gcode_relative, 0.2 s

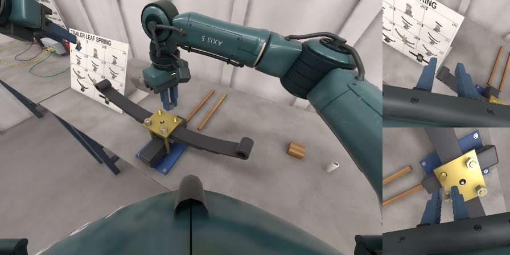R 458 63 195, -1 2 -100, -71 70 2, 18. L 544 335 351, 74 -14 -66, -18 -98 0, 32. Base. Head 0 48. Camera 108 0 480, 67 0 -74, 0 -100 0

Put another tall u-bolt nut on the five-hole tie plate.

T1 G91 G1 X-2.3 Y-3.6 Z-6.1 A-0.5 B0.0 C0.0 S0.7
